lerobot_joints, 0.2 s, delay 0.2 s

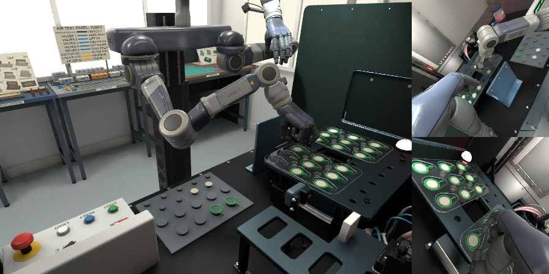R joints 1 69 -57 80 37 -87 37, 553 76 956, 0 0 -100, 92 40 0, 20, tips 17 23 107, 17 71 108, 7 44 67, -10 42 59, -22 40 54. L joints 75 103 -27 116 117 -103 31, 311 213 1175, 0 0 -100, -89 47 0, 96, tips 15 12 123, 21 -106 124, 4 -106 125, -13 -107 122, -28 -104 102. Torso joints 519. Base. Camera 937 -563 1323, -72 54 -44, 60 80 0
{"right_j1.pos": 1.3, "right_j2.pos": 69.1, "right_j3.pos": -56.6, "right_j4.pos": 79.7, "right_j5.pos": 36.9, "right_j6.pos": -86.7, "right_j7.pos": 36.5, "right_grip.pos": 21, "right_thumb_x.pos": 16.8, "right_thumb_y.pos": 22.6, "right_thumb_z.pos": 106.8, "right_index_x.pos": 17.4, "right_index_y.pos": 70.8, "right_index_z.pos": 108.4, "right_middle_x.pos": 6.6, "right_middle_y.pos": 44.0, "right_middle_z.pos": 67.1, "right_ring_x.pos": -10.0, "right_ring_y.pos": 42.2, "right_ring_z.pos": 58.7, "right_little_x.pos": -22.0, "right_little_y.pos": 40.3, "right_little_z.pos": 53.8, "left_j1.pos": 74.6, "left_j2.pos": 103.2, "left_j3.pos": -27.5, "left_j4.pos": 115.7, "left_j5.pos": 117.1, "left_j6.pos": -102.9, "left_j7.pos": 30.8, "left_grip.pos": 100, "left_thumb_x.pos": 15.0, "left_thumb_y.pos": 12.0, "left_thumb_z.pos": 123.1, "left_index_x.pos": 21.1, "left_index_y.pos": -105.7, "left_index_z.pos": 124.2, "left_middle_x.pos": 4.0, "left_middle_y.pos": -106.2, "left_middle_z.pos": 125.3, "left_ring_x.pos": -12.5, "left_ring_y.pos": -106.9, "left_ring_z.pos": 121.5, "left_little_x.pos": -28.1, "left_little_y.pos": -104.4, "left_little_z.pos": 102.2, "t1.pos": 519.2, "forward.pos": 0.0, "left.pos": 0.0, "turn_left.pos": 0.0}

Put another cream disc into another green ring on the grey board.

{"right_j1.pos": 15.7, "right_j2.pos": 65.1, "right_j3.pos": -55.6, "right_j4.pos": 94.7, "right_j5.pos": 40.6, "right_j6.pos": -92.8, "right_j7.pos": 32.7, "right_grip.pos": 20, "right_thumb_x.pos": 17.3, "right_thumb_y.pos": 23.1, "right_thumb_z.pos": 106.8, "right_index_x.pos": 17.3, "right_index_y.pos": 70.5, "right_index_z.pos": 107.6, "right_middle_x.pos": 6.6, "right_middle_y.pos": 44.0, "right_middle_z.pos": 73.1, "right_ring_x.pos": -10.0, "right_ring_y.pos": 40.5, "right_ring_z.pos": 64.3, "right_little_x.pos": -21.6, "right_little_y.pos": 39.5, "right_little_z.pos": 56.8, "left_j1.pos": 74.6, "left_j2.pos": 102.9, "left_j3.pos": -27.6, "left_j4.pos": 116.0, "left_j5.pos": 117.0, "left_j6.pos": -102.8, "left_j7.pos": 30.8, "left_grip.pos": 100, "left_thumb_x.pos": 15.0, "left_thumb_y.pos": 12.0, "left_thumb_z.pos": 123.1, "left_index_x.pos": 21.1, "left_index_y.pos": -105.7, "left_index_z.pos": 124.2, "left_middle_x.pos": 4.0, "left_middle_y.pos": -106.2, "left_middle_z.pos": 125.3, "left_ring_x.pos": -12.6, "left_ring_y.pos": -106.9, "left_ring_z.pos": 121.5, "left_little_x.pos": -28.2, "left_little_y.pos": -104.4, "left_little_z.pos": 102.2, "t1.pos": 520.7, "forward.pos": -0.1, "left.pos": -0.2, "turn_left.pos": 0.0}
